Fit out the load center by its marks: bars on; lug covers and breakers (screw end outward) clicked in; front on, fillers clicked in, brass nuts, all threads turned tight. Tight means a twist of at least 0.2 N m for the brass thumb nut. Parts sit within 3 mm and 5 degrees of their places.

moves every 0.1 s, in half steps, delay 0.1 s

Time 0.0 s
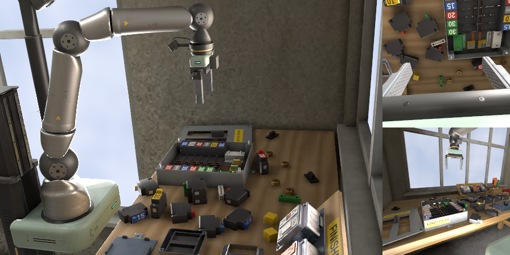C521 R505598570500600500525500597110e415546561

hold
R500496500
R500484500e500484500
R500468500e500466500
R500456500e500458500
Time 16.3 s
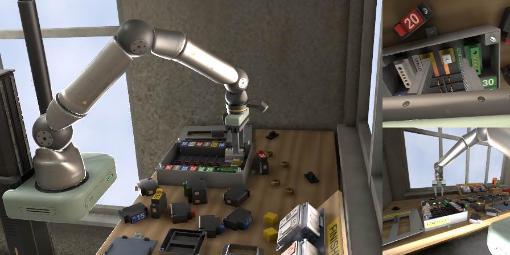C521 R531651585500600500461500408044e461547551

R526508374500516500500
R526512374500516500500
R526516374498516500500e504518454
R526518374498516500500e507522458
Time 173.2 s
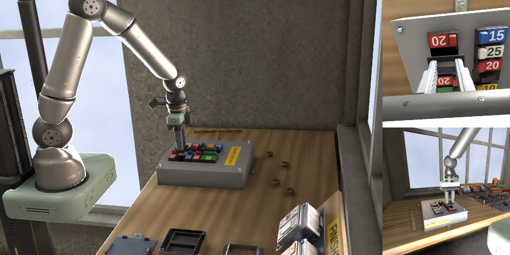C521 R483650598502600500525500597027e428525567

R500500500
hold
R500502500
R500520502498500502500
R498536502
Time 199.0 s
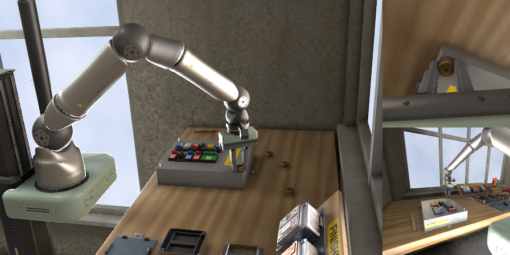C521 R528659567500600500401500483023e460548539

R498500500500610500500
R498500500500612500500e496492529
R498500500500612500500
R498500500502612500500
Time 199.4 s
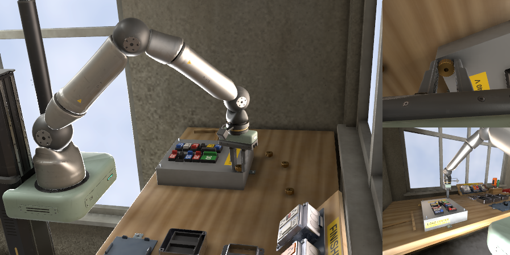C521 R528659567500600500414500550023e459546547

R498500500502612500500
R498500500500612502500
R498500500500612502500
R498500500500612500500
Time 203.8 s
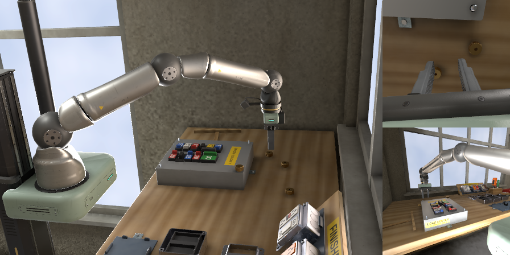C521 R560659610500600500503500600036e477579581

R504522546502404500500
R499522541500408498500
R495522534500424498500
R493520524500446500500
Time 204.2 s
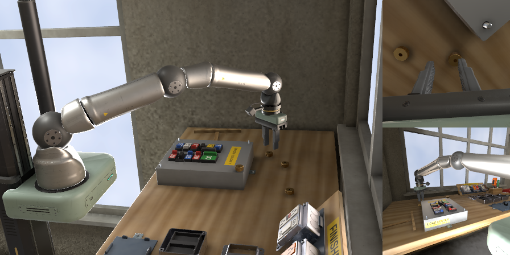C521 R561663619500600500442500582036e479588585

R496512511500472500500
R499504504500490500500
hold
hold
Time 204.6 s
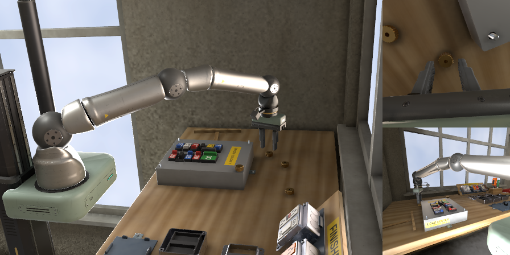C521 R560667623500600500417500556036e479591586

R500518500
R502534500
R502536502
R500524500
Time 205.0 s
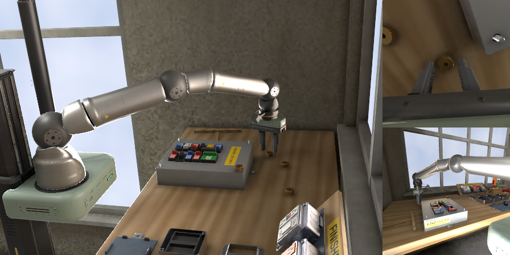C521 R560671623500600500418500557036e480593586

R500514500
hold
hold
R500498500500500500464
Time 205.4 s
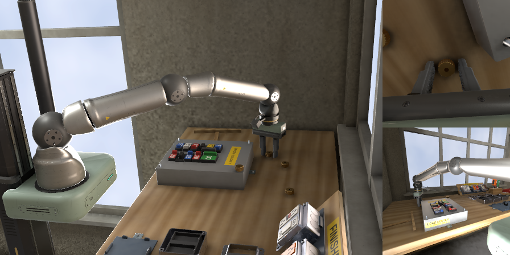C521 R561674623500600500418500557036e480595587

hold
hold
hold
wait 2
R498470500500496500500
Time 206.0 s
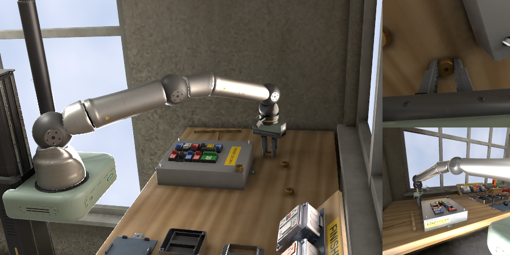C521 R561674623500600500418500557023e480595587

R496442499500486500500
R489426498500458500500
R481430498500428500500
R475440497500412500500
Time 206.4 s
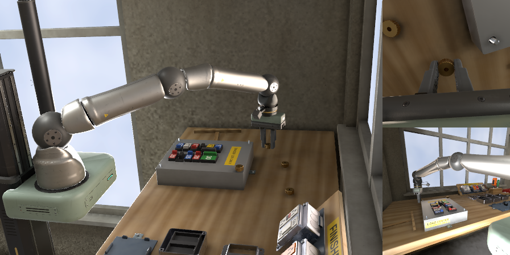C521 R559664623500600500410500543023e479588585

R472454496500406500500
R474466495500404500500
R475472497500404500500
R473480498498404502500
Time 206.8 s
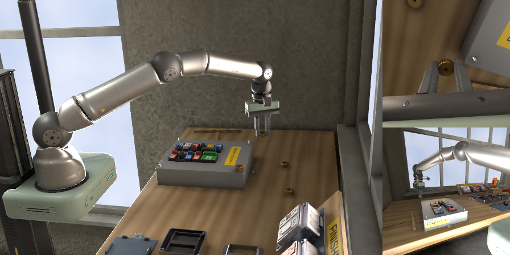C521 R554653622500600500403500474023e476575580

R473484498498404500500
R474490495500404500500
R474494495500404500500
R477504497500404500500
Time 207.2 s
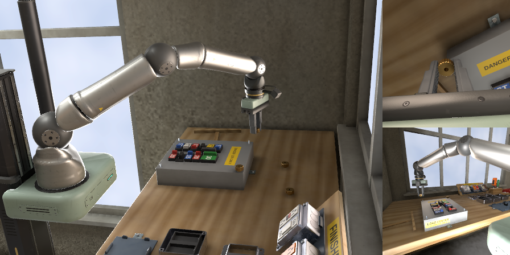C521 R548649621500600500447500415023e474568574

R475510497500410502500
R481522498500432502500
R489528498502456500500
R494520499500478500500
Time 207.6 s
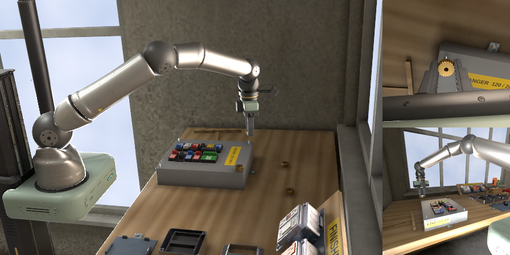C521 R543652621500600500509500400023e474566569

R498504500500494500500
hold
hold
R500510498500500500500
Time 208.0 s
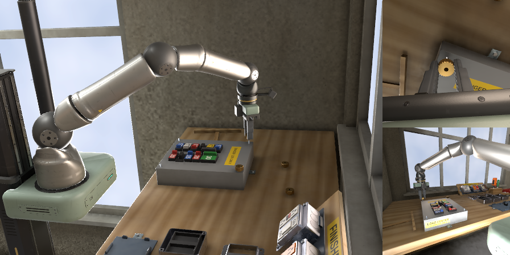C521 R542654621500600500519500402023e474567568

R500520498
R502522498
R502518500
hold
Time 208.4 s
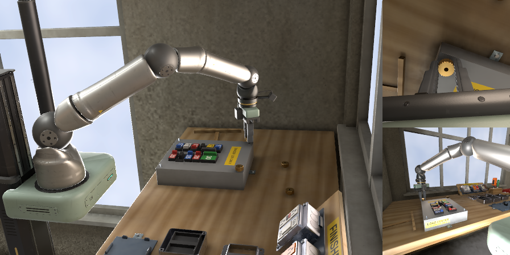C521 R542657621500600500519500402023e475568568

R500504498
hold
hold
R500504498500522500500
R500504498500550500500
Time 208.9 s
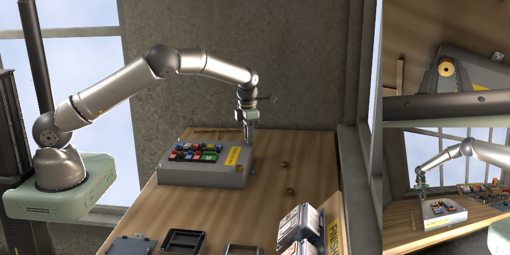C521 R542658621500600500519500402023e475568568

R500504498500580500500
R500504498500602500500
R500504498500612500500
R500504498500614500500
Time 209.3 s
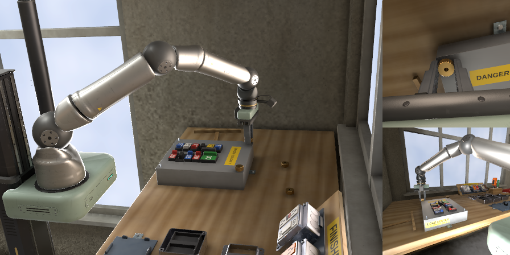C521 R542658621500600500454500411023e474566571

R500504498500614500500
R500504498500614500500
R500504498500614500500
R500504498500614500500
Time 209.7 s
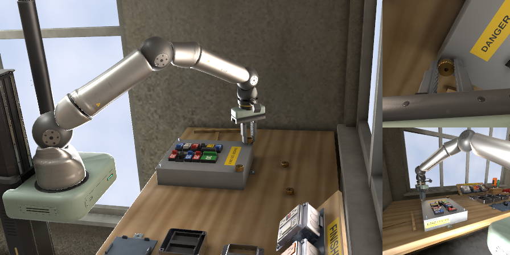C521 R542658621500600500403500478023e471564577

R500504498500614500500
R500504498500614502500
R500504498500614502500
R500504498500614500500
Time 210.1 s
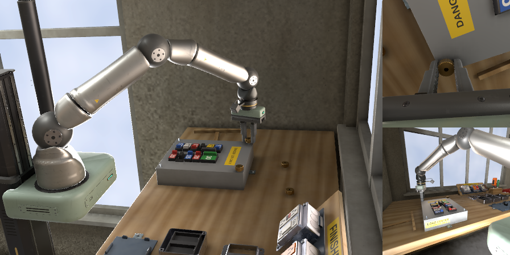C521 R542658621500600500414500551023e468563583

R500504498500614500500
R500504498500614502500
R500504498500614500500
R500504498500612500500
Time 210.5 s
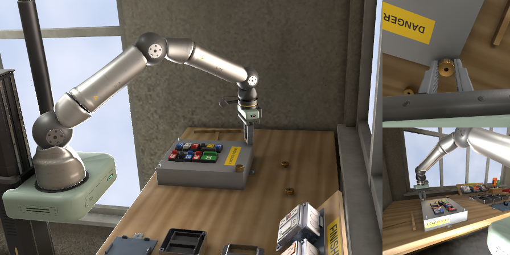C521 R542658621500600500493500600023e466562589

R500504498500614500500
R500504498500614500500
R500504498500614500500
R500504498500614500500
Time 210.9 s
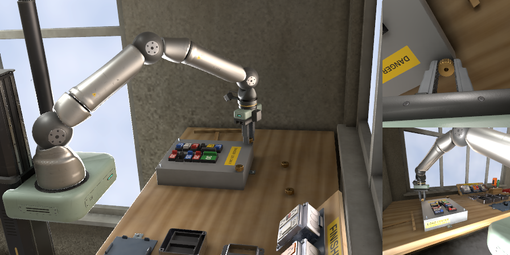C521 R542658621500600500571500570023e463563594

R500506498500614500500
R500506498500614500500
R500506498500614500500
R500506498500614500500
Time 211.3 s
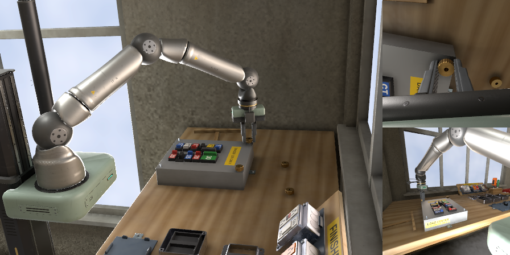C521 R542658621500600500600500492023e461564600

R500506498500614500500
R500506498500610500500
R500506498500590500500
R500506498500564500510
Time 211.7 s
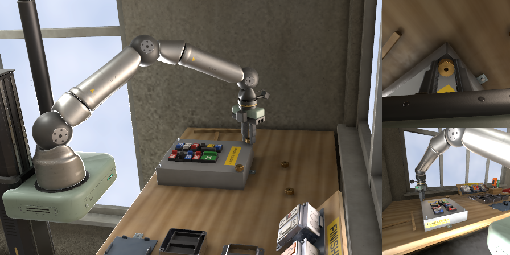C521 R542658621500600500562500421023e459567606

R500506498500536500500
R500502500500508500500
R500498500500478498500
R500498500500452498500
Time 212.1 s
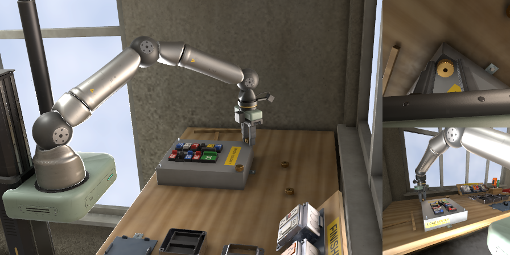C521 R542659620500600500546500411033e459568607

R500498500500422500500
R500500500500400500500
R500500502500390500500
R500498500500388500500
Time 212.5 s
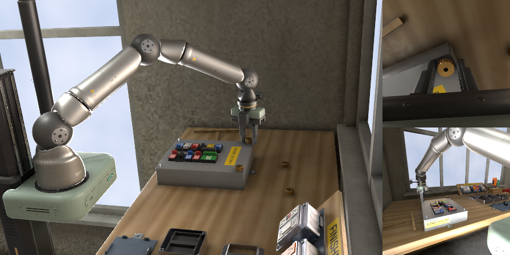C521 R542659620501600500590499456033e460566604

R502500500500390500500
R500500500500390500500
R500500500500388500500
R500500500500388500500
